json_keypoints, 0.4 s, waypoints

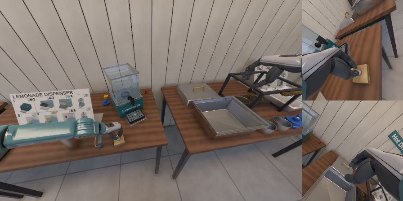R 552 -341 402, 30 8 -95, 92 24 31, 28, tips 15 25 124, 21 68 125, 4 69 125. L 446 239 57, 0 0 -100, -87 50 0, 6, tips 15 -37 125, 21 -58 126, 4 -58 125. Base. Head 6 40. Camera 156 9 603, 76 9 -65, 11 -99 0
{"right": {"points": [516.0, -350.5, 516.3, 529.3, -347.3, 394.7, 573.9, -335.6, 409.5], "thumb": [15.3, 25.1, 124.1], "index": [20.8, 68.2, 125.3], "middle": [4.2, 68.7, 125.5]}, "left": {"points": [446.0, 239.5, 177.4, 434.7, 245.8, 57.4, 457.2, 232.7, 57.4], "thumb": [14.9, -36.7, 124.6], "index": [20.9, -57.7, 125.5], "middle": [4.5, -57.7, 125.3]}, "base": [0.0, 0.0, 0.000], "head": [0.112, 0.704]}

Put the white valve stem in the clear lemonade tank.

{"right": {"points": [516.0, -350.5, 516.3, 529.3, -347.3, 394.7, 573.8, -335.6, 409.5], "thumb": [15.4, 25.5, 124.3], "index": [20.8, 67.8, 125.3], "middle": [4.3, 68.8, 125.5]}, "left": {"points": [446.0, 239.6, 177.4, 437.2, 244.4, 57.4, 454.7, 234.3, 57.4], "thumb": [15.1, -42.2, 123.0], "index": [21.0, -53.1, 124.8], "middle": [4.4, -54.8, 124.8]}}
